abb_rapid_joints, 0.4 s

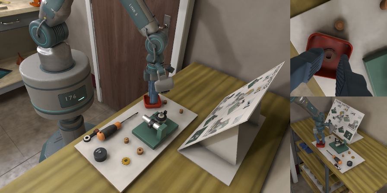R joints -25 32 107 -9 37 154, 532 209 51, 10 -5 -99, 84 -53 11, 26. Torso joints 130. Base. Camera 978 -271 585, -56 54 -62, 66 75 5
MoveAbsJ [-24.9,32.2,107.2,-8.6,36.8,154.0], vmax, fine, tool0;
g_MoveTo 25.6;
Set_torso [130.0];
Set_base [0.0,0.0,0.0];

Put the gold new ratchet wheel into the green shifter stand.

MoveAbsJ [-19.7,28.1,105.4,-4.5,41.3,126.6], vmax, fine, tool0;
g_MoveTo 28.7;
